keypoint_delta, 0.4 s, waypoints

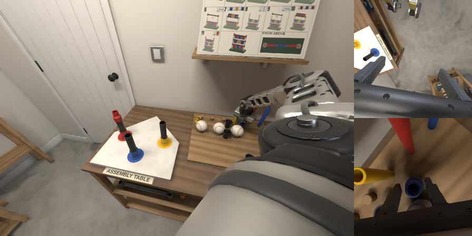R 426 524 566, 27 93 23, 66 0 -75, 49. L -302 16 -22, 0 100 0, -73 0 -68, 110. Base. Head -43 40. Camera 586, 0 64 77, 100 0 0

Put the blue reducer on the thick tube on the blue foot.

R500501500526500470474500530 L500500500 B500500500 E500500
